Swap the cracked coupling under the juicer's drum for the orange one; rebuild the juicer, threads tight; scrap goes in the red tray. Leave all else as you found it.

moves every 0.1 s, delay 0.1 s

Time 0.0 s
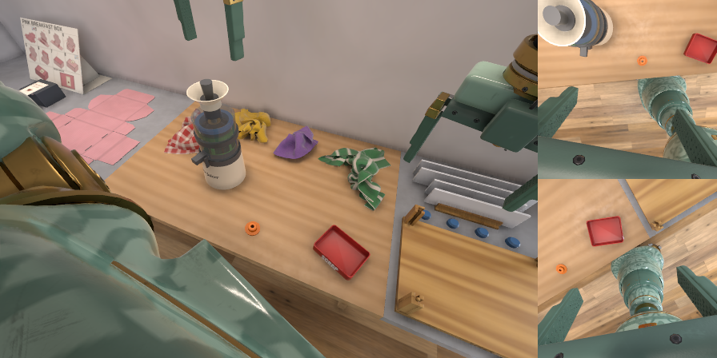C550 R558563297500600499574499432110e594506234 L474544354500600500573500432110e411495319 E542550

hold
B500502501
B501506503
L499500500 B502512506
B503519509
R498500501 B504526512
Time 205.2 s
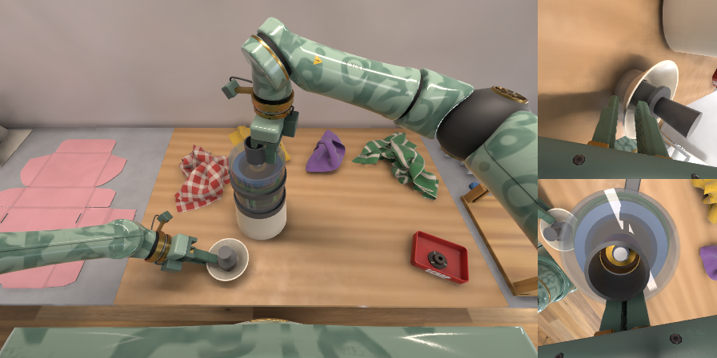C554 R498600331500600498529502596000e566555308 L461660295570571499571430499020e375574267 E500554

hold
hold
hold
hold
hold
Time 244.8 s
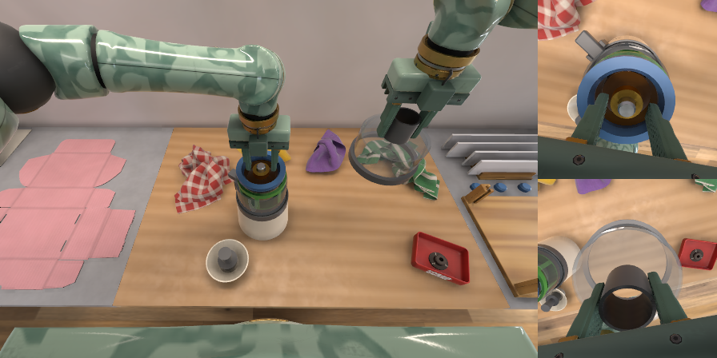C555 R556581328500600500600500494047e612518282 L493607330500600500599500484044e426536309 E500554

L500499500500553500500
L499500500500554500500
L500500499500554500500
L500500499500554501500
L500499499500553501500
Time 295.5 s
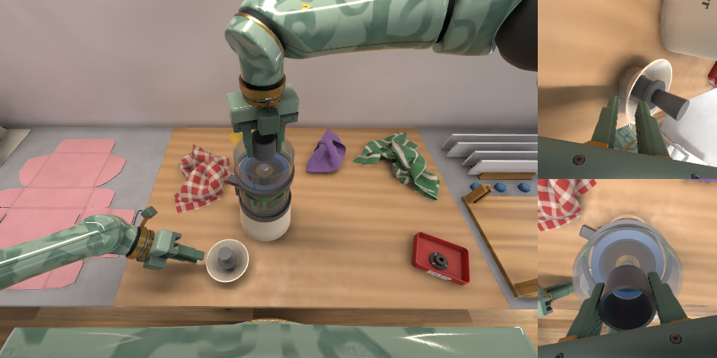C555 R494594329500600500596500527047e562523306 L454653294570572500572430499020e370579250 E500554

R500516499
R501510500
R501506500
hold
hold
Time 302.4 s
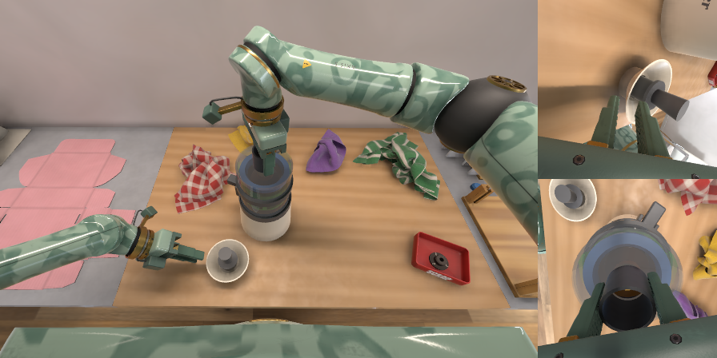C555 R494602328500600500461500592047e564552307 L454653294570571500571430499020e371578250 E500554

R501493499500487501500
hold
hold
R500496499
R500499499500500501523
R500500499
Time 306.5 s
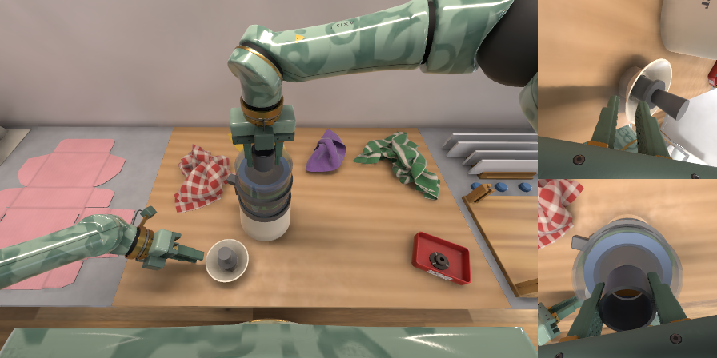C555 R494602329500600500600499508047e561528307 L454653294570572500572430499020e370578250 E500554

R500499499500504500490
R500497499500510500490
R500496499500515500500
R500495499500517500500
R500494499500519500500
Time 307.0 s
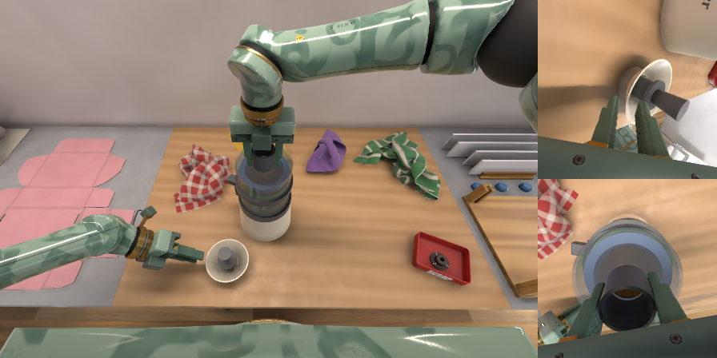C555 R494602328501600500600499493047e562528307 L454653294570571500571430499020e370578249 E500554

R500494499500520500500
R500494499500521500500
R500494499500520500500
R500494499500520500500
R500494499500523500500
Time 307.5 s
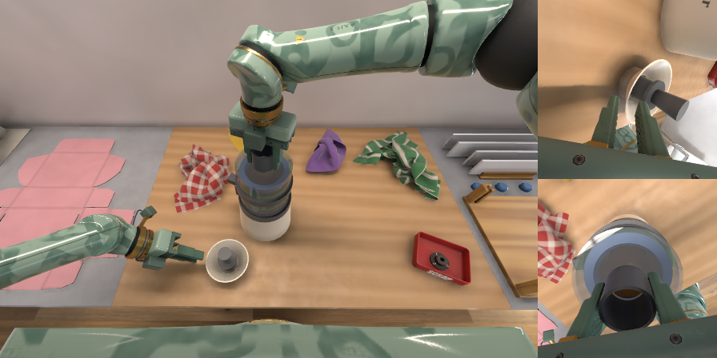C555 R494602328501600500592500461047e562529307 L454652294570571500571430499020e370578249 E500554

R500494499500526500500
R500494499500527500500
R501494499500527500500
R501494499500525500500
R500494499500519500500
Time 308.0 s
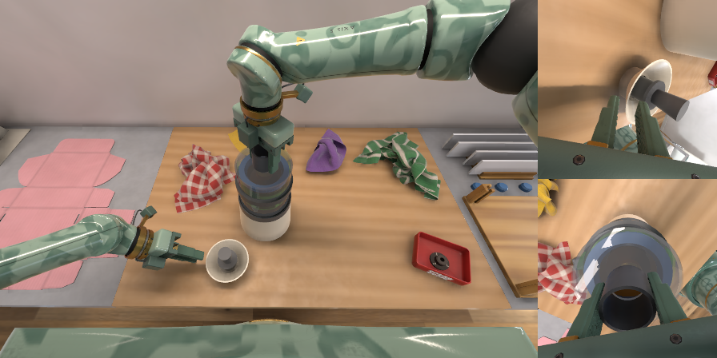C555 R494602328501600500570500428047e562530307 L454653294570571500571430499020e370578249 E500554

hold
hold
hold
R500494499500510500500
R500494499500520500500
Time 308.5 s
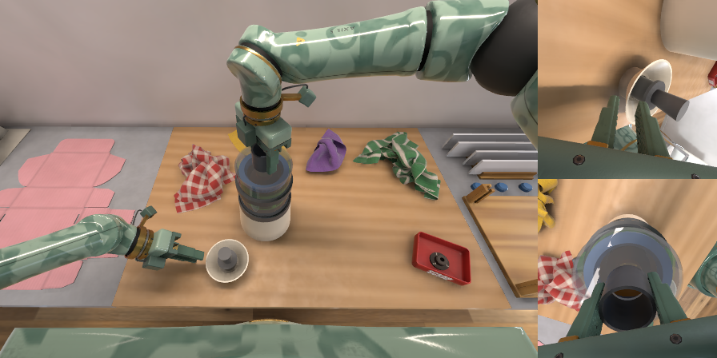C555 R494602328501600500558500418047e562531307 L454653294570571500571430499020e370578249 E500554

R500494499500529500500
R501494499500533501500
R501494499500538501500
R500494498500541501500
R499494498500542501500
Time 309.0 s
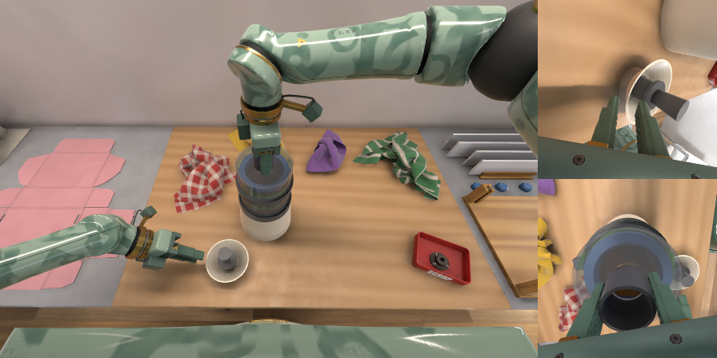C555 R494602329501600500513500401047e562533308 L454653294570571500571430499020e370578249 E500554

R499494499500542501500
R500494499500543501500e503508500
R500494499500543501500e503509500
R500494499500543501500
R499494499500541501500
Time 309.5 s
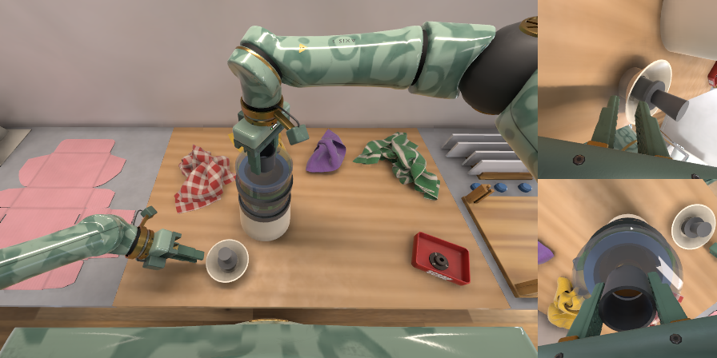C555 R494602329501600500442500419047e563537308 L454653294570572500572430499020e371578249 E500554

R499494498500536501500
R500494498500531501500
R500494499500524501500
R500494499500517501500 L500499499
R500494498500510501500
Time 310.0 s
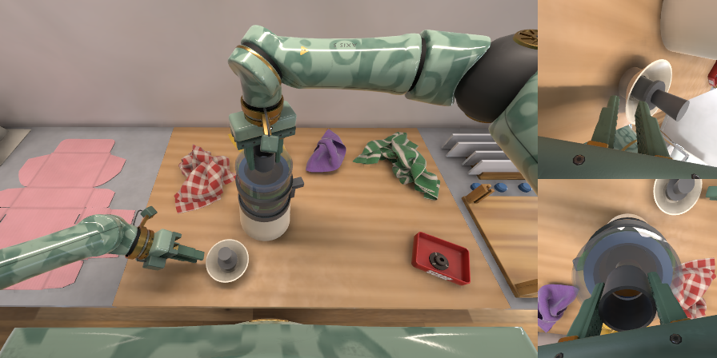C555 R494602329500600500406500467047e564540308 L454653294570571500571430499020e370578250 E500554

hold
hold
R500494498500511501500
R500494498500521501500
R500494499500531501500
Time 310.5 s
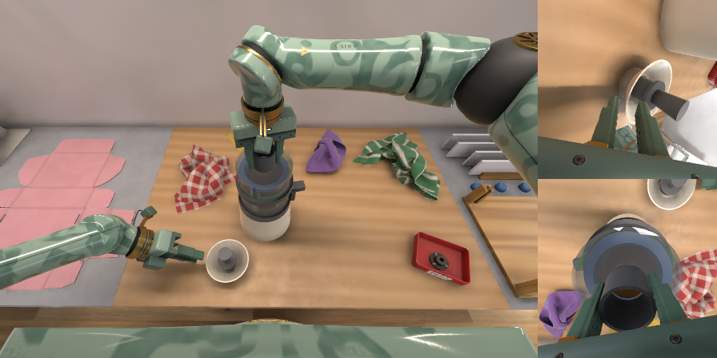C555 R494602328500600500402500479047e564541308 L454653294570571500571430499020e371578249 E500554

R499494500500538501500
R500494499499543501500
R500495498499545501500
R500495498499546501500
R500495498499546501500e500512499
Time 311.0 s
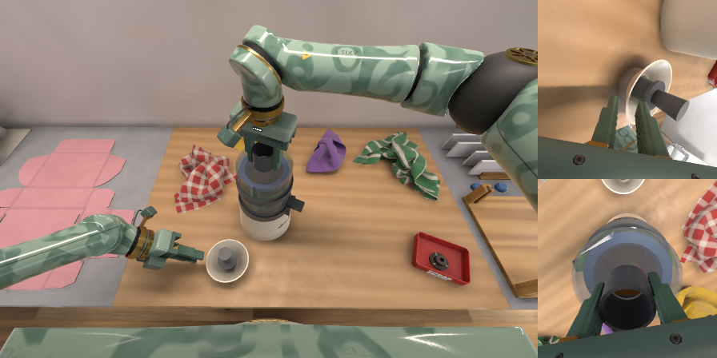C555 R494602329500600500409500541047e564545307 L454653294570571500571430499020e371578249 E500554

R500495498499547501500e499513499
R500495498499547501500e501513498
R500495499500545501500
R500495499500543501500
R499496499500538501500
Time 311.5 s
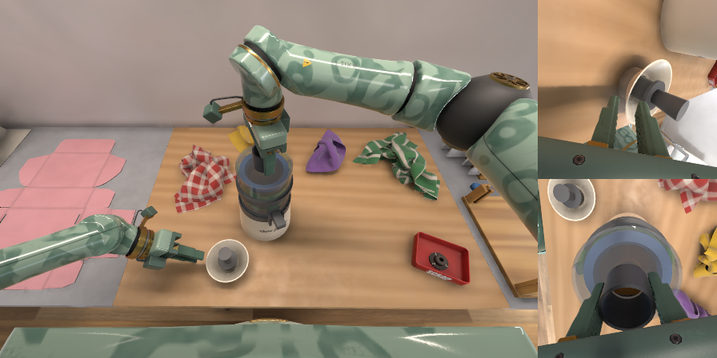C555 R494602329500600500473500596048e564551307 L454653294570572500571430499020e371579250 E500554

R499496499500532501500
R500496499500525501500
R500496499500519500500
R501496499500512500500
hold
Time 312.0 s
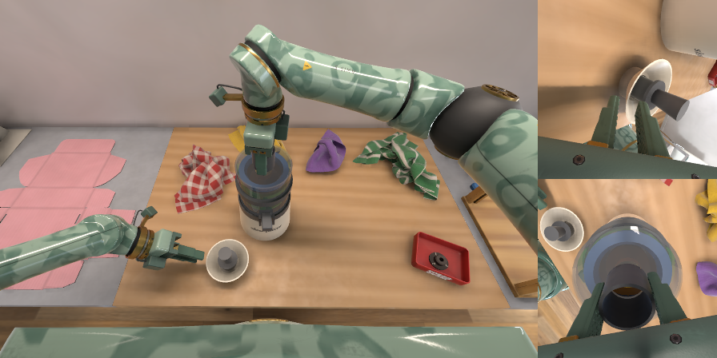C555 R494602329499600500515500599047e563555306 L454653294570571500571430499020e371579250 E500554

hold
hold
R500497499500510500500
R500497499500517500500
R500497499500521500500
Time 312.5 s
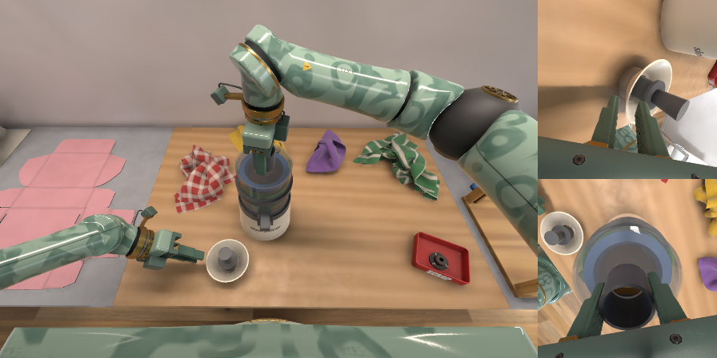C555 R494602329500600500524500597047e563555306 L454653294570571500571430499020e371579250 E500554

R501497499500520500500
R501499499500514500500
R500501500500508500500
R500502500
R500504500500506500500
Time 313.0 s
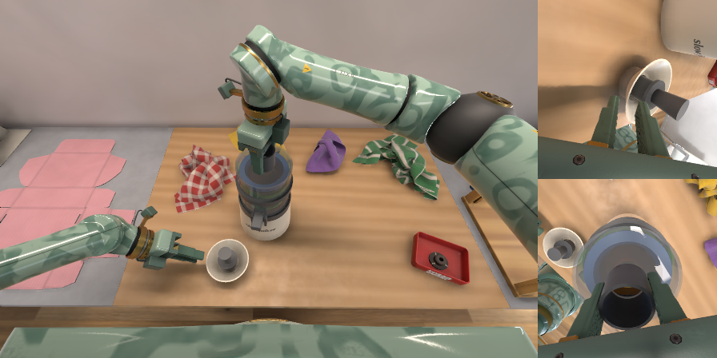C555 R494602329500600500542500591047e563557306 L454653294570572500572430499020e371579250 E500554

R500504500500511500500
R500504500500516500500
R501504500500519500500
R501504500500517500500
R501504500500512500500
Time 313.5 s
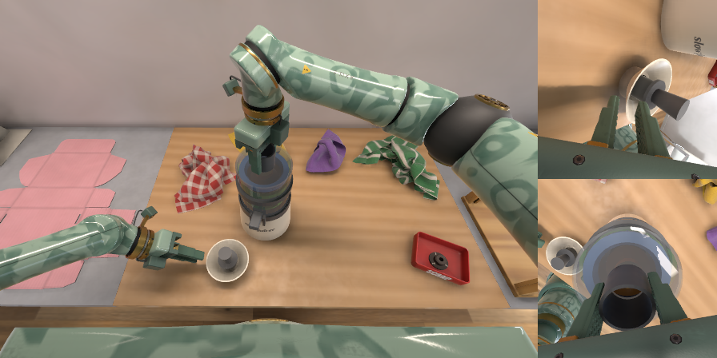C555 R494602329500600500556500583048e563558306 L454653294570571500571430499020e371579250 E500554

hold
hold
R501504500500510500500
R501505500500515500500
R501505500500513499500
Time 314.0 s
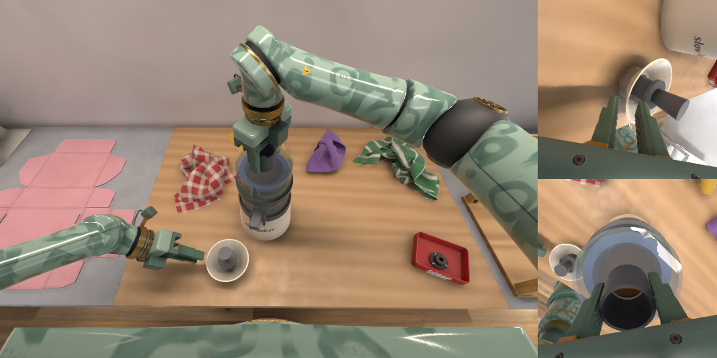C555 R494602329499600501564500577048e563559306 L454653294570571500571430499020e371579250 E500554

hold
hold
R501502500500501500500
R501500500500500500522
hold
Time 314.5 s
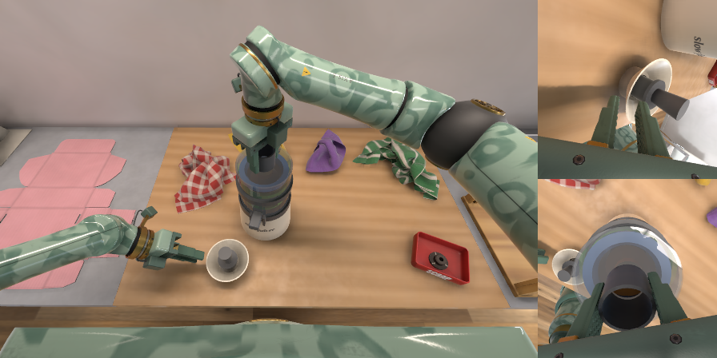C555 R494602329500600500569500572050e562559306 L454653294570571500571430499020e371579250 E500554

hold
hold
R499498499 L501500500
R500489499500499500500 L506504500
R500477500500497500500 L511507500
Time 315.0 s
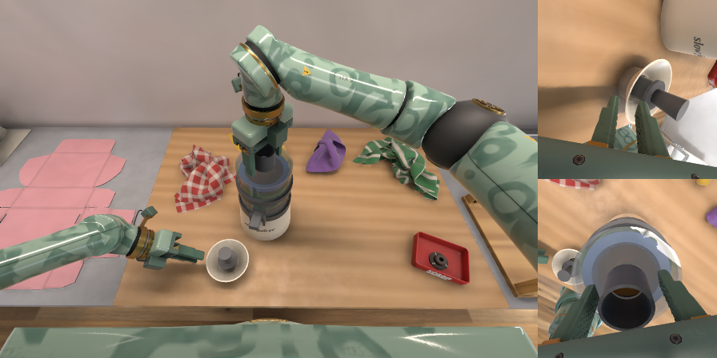C555 R494601329500600500569500572069e562559306 L454653295570571500571430499020e371579250 E500554

R500466500500496500500 L512510499
R503461499500495500488 L512511499
R520472497500494500500 L511511499
R539487495500494500477 L510509500
R552500494500494500500 L506505500
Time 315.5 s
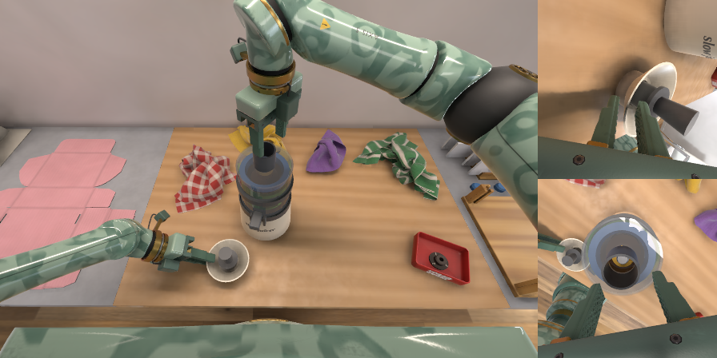C555 R497587329500600501564500577057e566549307 L460658294570571500571430499020e375584252 E500554

R555505494500494500487
R555508493500494499500
R554508493499493499487
R554507494499493500500
R555507494500494500490
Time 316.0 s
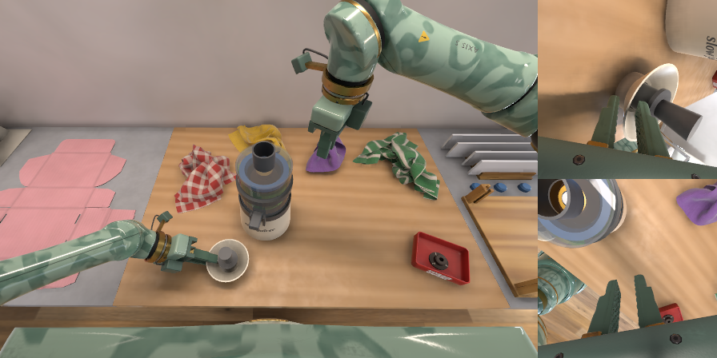C555 R527589325499600501553500585018e591550300 L461660294570571500571430499020e376585252 E500554

R553507493500495499500
R550507493500495499494
R539505495500495499500
R527504497
R514502498499498499500 L500500500
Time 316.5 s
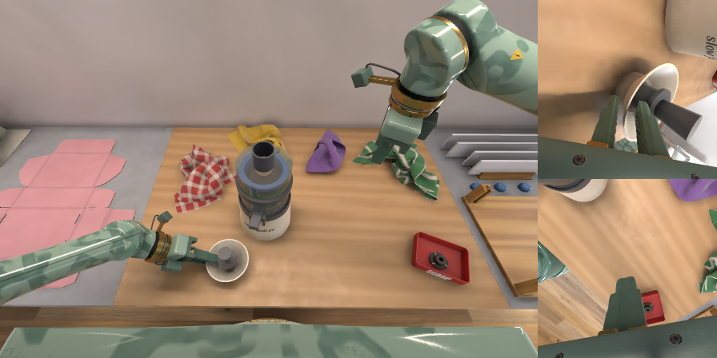C555 R551593322499600501545499589000e611550285 L461660294570571500571430499020e375585252 E500554

hold
R501499500500500500500
hold
hold
L500500500499500500480
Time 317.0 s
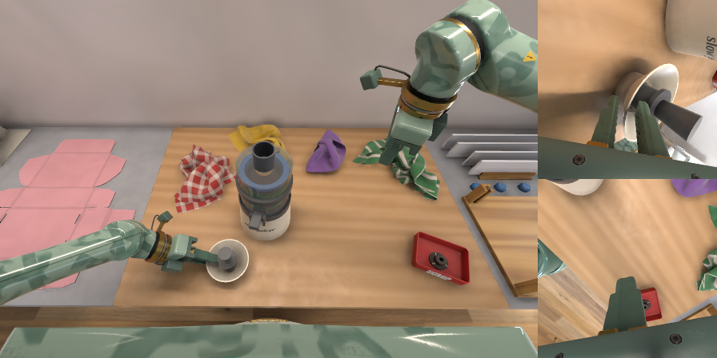C555 R553593322499600500544500590000e614550282 L461660294570571500571430499020e376585252 E500554

R499500500
L500499500500500500500
L500499499
L500498499
L500489500
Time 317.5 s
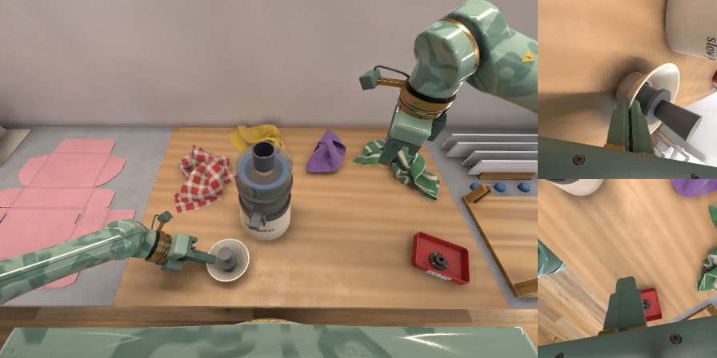C555 R553593322500600500544500590000e614550283 L461660294570572499572430500001e376585252 E500554

L500477500
L500463500
L500453500
L501447500
L501445499
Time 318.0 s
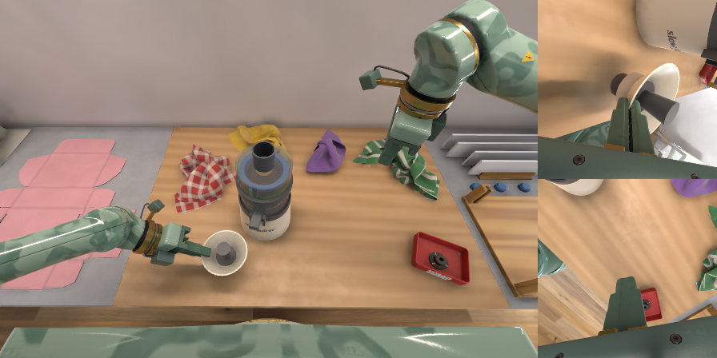C555 R553593322500600500544500590000e614550283 L461646294570572500572430500001e371578252 E500554

L501444500
L501445501
L504445504
L506447508
L510448513
